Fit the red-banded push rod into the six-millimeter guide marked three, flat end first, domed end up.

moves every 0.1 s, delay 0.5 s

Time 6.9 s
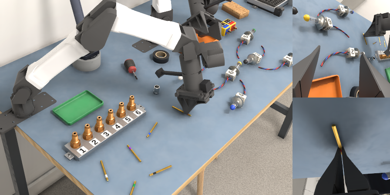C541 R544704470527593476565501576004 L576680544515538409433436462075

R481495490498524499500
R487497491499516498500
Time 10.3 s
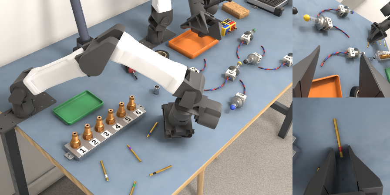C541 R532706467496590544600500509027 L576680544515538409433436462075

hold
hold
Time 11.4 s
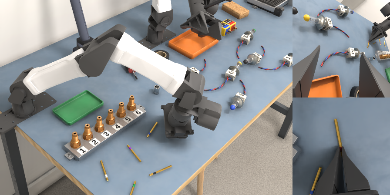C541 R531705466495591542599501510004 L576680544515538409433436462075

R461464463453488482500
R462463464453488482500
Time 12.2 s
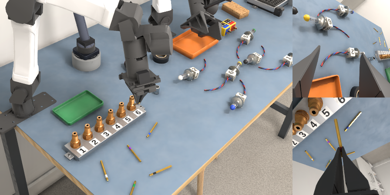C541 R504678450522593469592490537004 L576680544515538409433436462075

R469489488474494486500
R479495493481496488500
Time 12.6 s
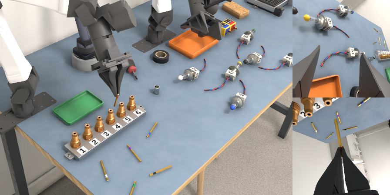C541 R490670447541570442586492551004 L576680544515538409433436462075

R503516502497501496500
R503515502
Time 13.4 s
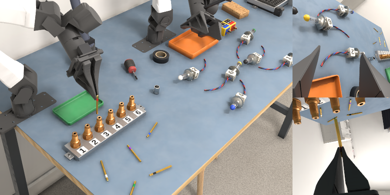C541 R478673446554548431580497560004 L576680544515538409433436462075

hold
R504503498498504495500
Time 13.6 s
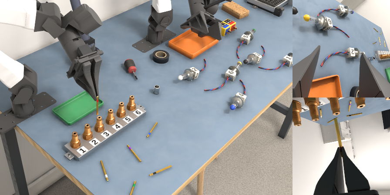C541 R478673446554548431580496560004 L576680544515538409433436462075

R505504496497506494500
R505507497
R505508498497504497500
R504506499
hold
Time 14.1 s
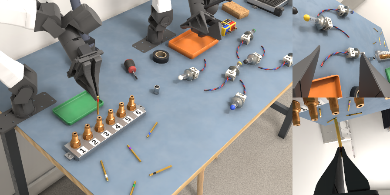C541 R478673446554548431580496560004 L576680544515538409433436462075

hold
hold
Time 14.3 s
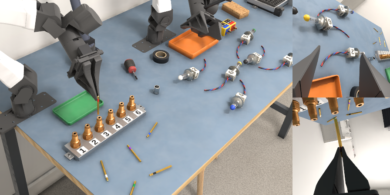C541 R478673446554547430581495559004 L576680544515538409433436462075

hold
R502504499498502497500
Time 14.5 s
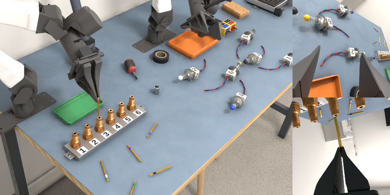C541 R479675446553545428582496557004 L576680544515538409433436462075

R502505500
R502506501
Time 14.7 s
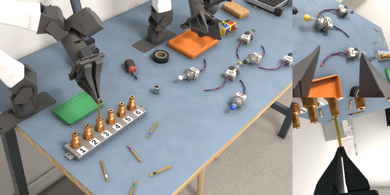C541 R479675446553545428582496557004 L576680544515538409433436462075

R501506501498502497500
R501505500499503496500
R498507500500504499500
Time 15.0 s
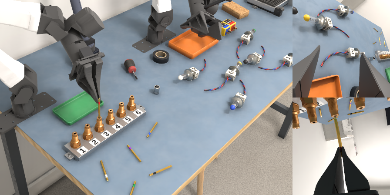C541 R479675445553545428582495557004 L576680544515538409433436462075

R495509502502505502500
R493515505503503507500
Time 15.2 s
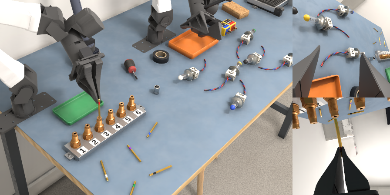C541 R479676445553544427582495557004 L576680544515538409433436462075

R491520508504501512500
R490520509
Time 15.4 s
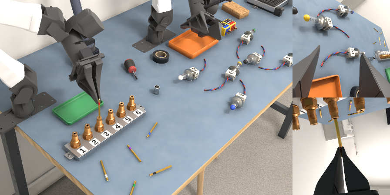C541 R479676446553544427582495557004 L576680544515538409433436462075

R489520509505498512500
R489520508
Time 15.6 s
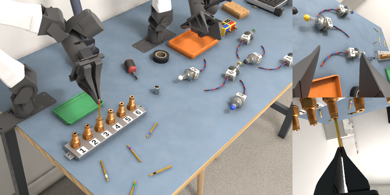C541 R479676446552543426583494555004 L576680544515538409433436462075

hold
hold
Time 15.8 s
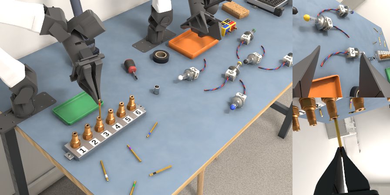C541 R480676446550543425584494553004 L576680544515538409433436462075

R494507505502496508500
R498496502500494506500
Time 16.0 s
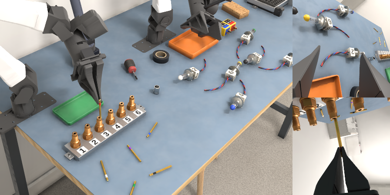C541 R480676446549543424585495552004 L576680544515538409433436462075

R500494501501489506500
R501494501502485505500
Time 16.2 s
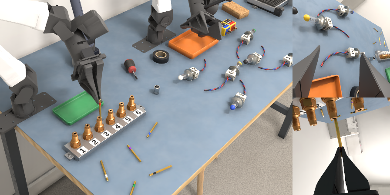C541 R480676446549543424585495552004 L576680544515538409433436462075

R502495501502489500500
R504498500500496495500
R504506502
R502509502
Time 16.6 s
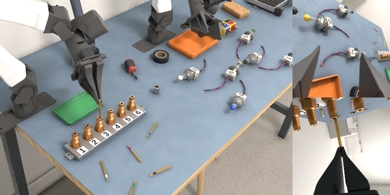C541 R480676446549543424585496552004 L576680544515538409433436462075

hold
hold
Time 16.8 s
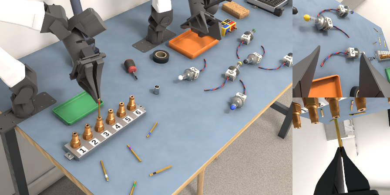C541 R479675445551545427583497556004 L576680544515538409433436462075

hold
hold
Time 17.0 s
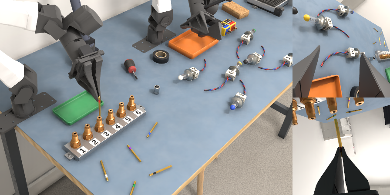C541 R479674445554544428581495558004 L576680544515538409433436462075

R502502500500501497500
R501501500500501495500
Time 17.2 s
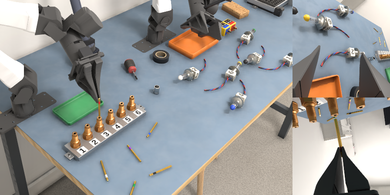C541 R479675445554544428581496559004 L576680544515538409433436462075

R501501501
R500502502499500495500
R501503502499500496500
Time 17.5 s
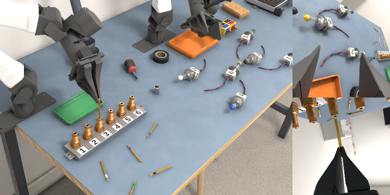C541 R479675445554544429581495559004 L576680544515538409433436462075

R501505501499500498500
R501505499
hold
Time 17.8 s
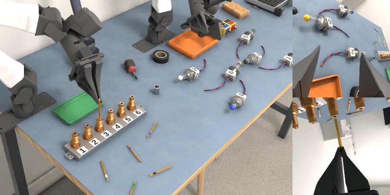C541 R479675445554544429581495559004 L576680544515538409433436462075

hold
R498506500500502501500
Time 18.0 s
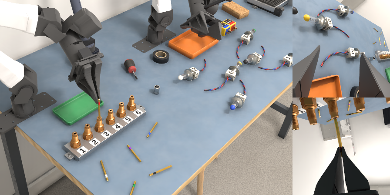C541 R479676446555544429580495559004 L576680544515538409433436462075

R495509501501503503500
R492515504502503507500
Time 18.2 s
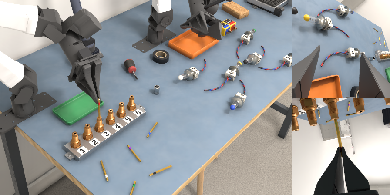C541 R479676446555543429580495559004 L576680544515538409433436462075

R490520506503501510500
R490519506503500510500
R490518506503499510500
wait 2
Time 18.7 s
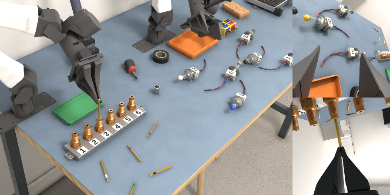C541 R479676446555543429581495559004 L576680544515538409433436462075

R489522508506495512500
R488530510508493514500
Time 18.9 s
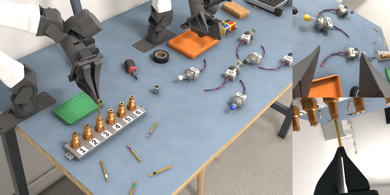C541 R479677446553544428582496557004 L576680544515538409433436462075

R488534510509492515500
R488537511
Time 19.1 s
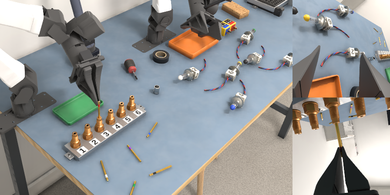C541 R479678446552545427583496556004 L576680544515538409433436462075

R488538511
R488539511
R489540510506493512500
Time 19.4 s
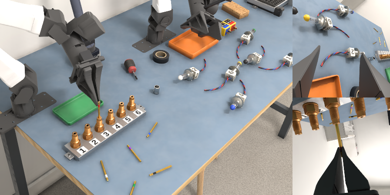C541 R479678446552545427583495556004 L576680544515538409433436462075

R488542510
R487544510
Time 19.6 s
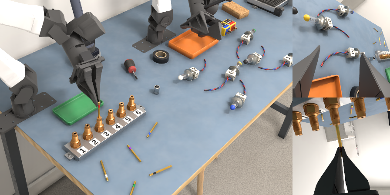C541 R479679446551546428583495556004 L576680544515538409433436462075

R486545510505494512500
R485542509
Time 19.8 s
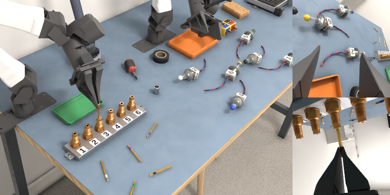C541 R479681446552548429582495557005 L576680544515538409433436462075

hold
hold
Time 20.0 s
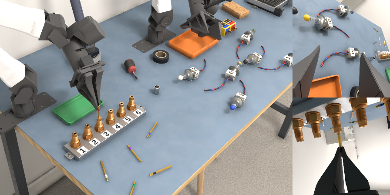C541 R479684446552548429582496557005 L576680544515538409433436462075

R492515504503497506540
R498501501501500501500
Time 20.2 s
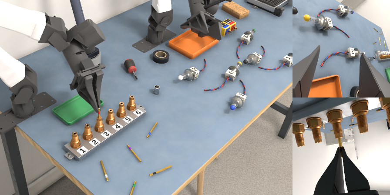C541 R479686447552548430582496557005 L576680544515538409433436462075

R500497499500500500500
R501491500
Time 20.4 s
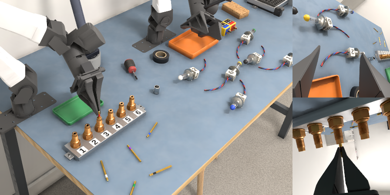C541 R479688447552548429582496557005 L576680544515538409433436462075

R493487504500502499500
R484482509503503502500
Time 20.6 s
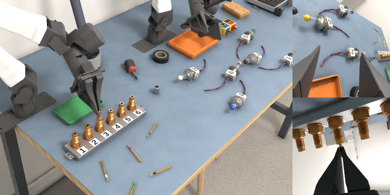C541 R479688447552548429582496558004 L576680544515538409433436462075

R477474518510501510500
R472467523517499518500
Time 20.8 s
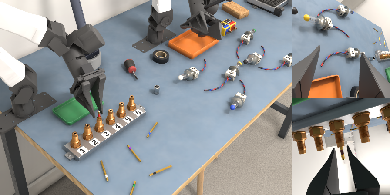C541 R478689447552549430581496558033 L576680544515538409433436462075

R473457523522497523500
R475453521523495526500
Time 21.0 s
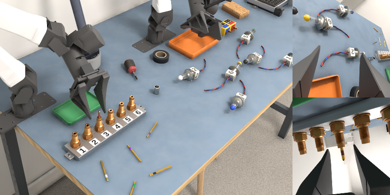C541 R478689447552549430581496558044 L576680544515538409433436462075

R481455511519497522500
R487460502513500516500
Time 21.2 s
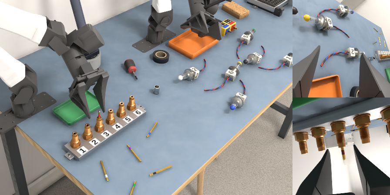C541 R478688448552550431581497558044 L576680544515538409433436462075

R488475499
hold
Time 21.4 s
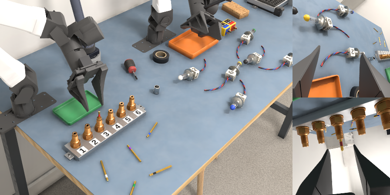C541 R476683451551555433581496558044 L576680544515538409433436462075

R489499501502498509500
hold
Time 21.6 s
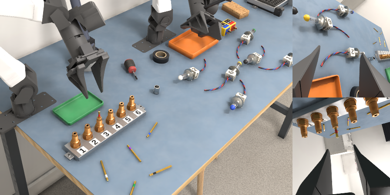C541 R476674454548564440581494559044 L576680544515538409433436462075

hold
R496498501
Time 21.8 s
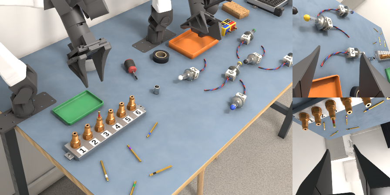C541 R476664454544572446582494557044 L576680544515538409433436462075

hold
hold
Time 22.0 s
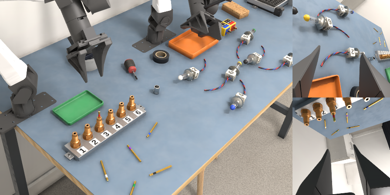C541 R475663453542573446582495557044 L576680544515538409433436462075

hold
hold
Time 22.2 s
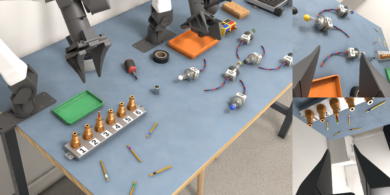C541 R474664454539575447582498557044 L576680544515538409433436462075

hold
hold
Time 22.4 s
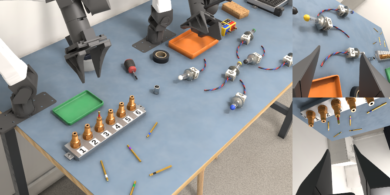C541 R474664454539575447582498557044 L576680544515538409433436462075

hold
hold
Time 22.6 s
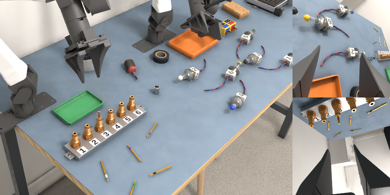C541 R474664454539575447582498557044 L576680544515538409433436462075

hold
hold
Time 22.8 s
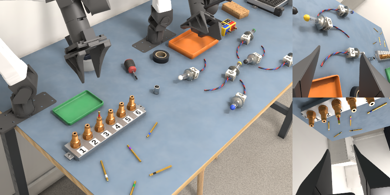C541 R474664454539575447582498557044 L576680544515538409433436462075

hold
hold
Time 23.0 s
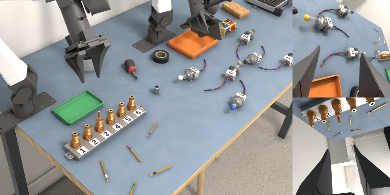C541 R474664454539575447582498557044 L576680544515538409433436462075

done
